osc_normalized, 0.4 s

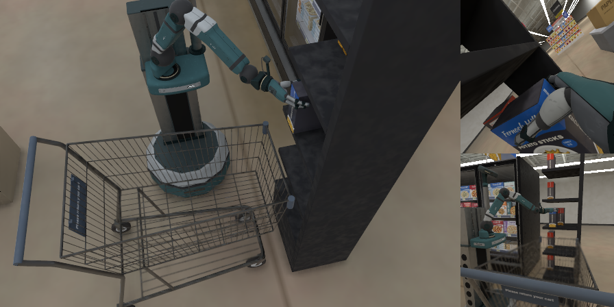R 572 517 1194, 18 98 -7, 98 -18 0, 96, tips 15 -13 123, 21 116 118, 4 99 125. Camera 1494 83 2229, -57 8 -82, 20 98 -5

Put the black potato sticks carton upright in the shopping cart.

[0.000, 0.000, 0.000, 0.000, 0.000, 0.000, -0.95, 0.000, 0.053, 0.012, 0.000, 0.000, 0.000, 0.001, -0.022, 0.000]
